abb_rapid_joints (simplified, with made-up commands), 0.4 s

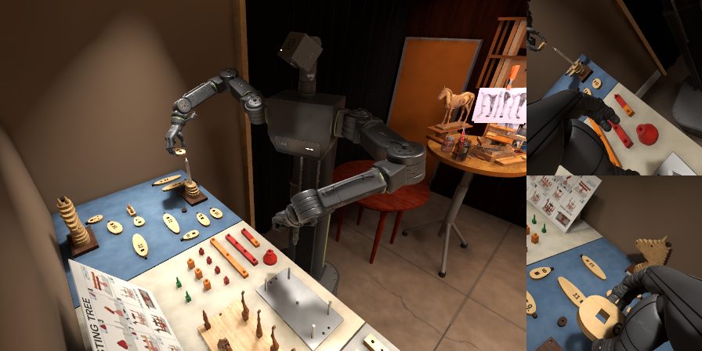R joints 66 130 -82 118 122 -39 -15, 282 -509 269, 3 23 -97, 99 -11 0, 40, tips 12 13 104, 20 66 105, 6 64 105, -8 36 47, -18 35 43. L joints 93 41 -106 89 131 -69 -85, 475 127 203, -1 0 -100, 50 87 0, 55, tips 13 -5 104, 20 -73 105, 5 -73 105, -8 -34 55, -18 -33 50. Torso joints 830. Base. Camera 1060 382 789, -75 -43 -51, -49 87 -2
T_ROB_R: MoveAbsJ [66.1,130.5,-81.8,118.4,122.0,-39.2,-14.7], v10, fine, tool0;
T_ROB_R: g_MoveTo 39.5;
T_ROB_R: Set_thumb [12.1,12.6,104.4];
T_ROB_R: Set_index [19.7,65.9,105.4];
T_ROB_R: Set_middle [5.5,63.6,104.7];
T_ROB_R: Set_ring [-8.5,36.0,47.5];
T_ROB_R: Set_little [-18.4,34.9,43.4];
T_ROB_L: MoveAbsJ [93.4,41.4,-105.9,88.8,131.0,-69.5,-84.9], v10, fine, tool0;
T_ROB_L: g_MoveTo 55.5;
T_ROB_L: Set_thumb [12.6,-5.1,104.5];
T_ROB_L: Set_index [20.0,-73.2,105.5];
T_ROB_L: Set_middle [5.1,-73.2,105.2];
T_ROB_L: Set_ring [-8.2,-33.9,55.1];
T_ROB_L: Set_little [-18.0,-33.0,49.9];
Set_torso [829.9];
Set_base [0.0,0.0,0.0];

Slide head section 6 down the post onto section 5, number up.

T_ROB_R: MoveAbsJ [67.0,129.6,-85.3,116.8,121.7,-37.8,-17.3], v50, fine, tool0;
T_ROB_R: g_MoveTo 24.1;
T_ROB_R: Set_thumb [13.1,21.5,103.4];
T_ROB_R: Set_index [18.4,59.9,105.1];
T_ROB_R: Set_middle [5.5,60.9,104.5];
T_ROB_R: Set_ring [-8.9,35.4,47.0];
T_ROB_R: Set_little [-18.1,34.9,43.6];
T_ROB_L: g_MoveTo 55.9;
T_ROB_L: Set_thumb [12.7,-4.8,104.5];
T_ROB_L: Set_index [19.9,-72.5,105.5];
T_ROB_L: Set_middle [5.1,-72.5,105.2];
T_ROB_L: Set_ring [-8.2,-33.9,55.2];
T_ROB_L: Set_little [-17.9,-33.0,50.0];
Set_base [0.0,0.1,0.0];
